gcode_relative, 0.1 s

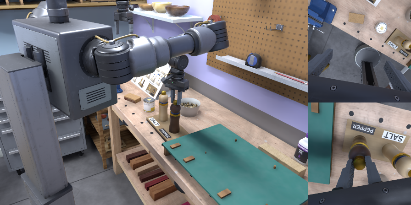R 514 -140 200, 0 0 -100, -13 99 0, 25. L 555 290 468, 0 0 -100, 0 -100 0, 110. Base. Camera -319 -783 725, 65 61 -45, 69 -72 1

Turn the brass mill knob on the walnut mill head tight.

T1 G91 G1 X0.0 Y0.0 Z0.0 A0.0 B0.0 C0.0 S36.7
